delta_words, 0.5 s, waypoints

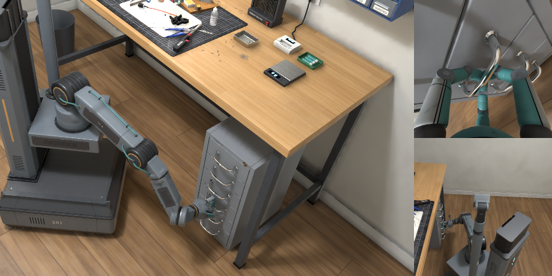R 251 1660 1245, 64 45 62, -33 89 -31, 0, tips 0 -8 134, 7 4 135, -7 4 135. Camera 1912, 9 70 71, 99 -13 0

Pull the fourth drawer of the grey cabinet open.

R left 17 near 17 tipaway 0t500504497i495497496m505497496
